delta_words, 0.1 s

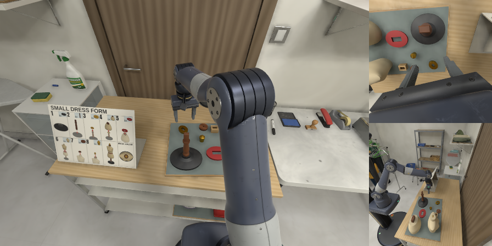R 2 523 537, 0 100 0, -98 0 -22, 68. Base. Head 5 46. Camera 1555, 0 72 69, 100 0 0

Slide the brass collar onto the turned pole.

R left 2 down 40 away 39 ccw 8 open 8 E500500
